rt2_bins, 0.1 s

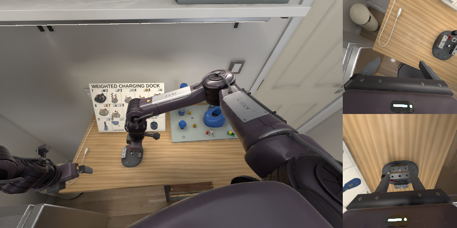R 471 15 68, 7 19 -98, -94 33 0, 56. L 412 270 135, 24 0 -97, 0 -100 0, 110. Base. Camera 128 -29 673, 61 -27 -75, -40 -92 0

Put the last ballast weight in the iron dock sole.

0 128 128 125 128 128 128 149 128 128 128 128 128 128 0 128 128 128
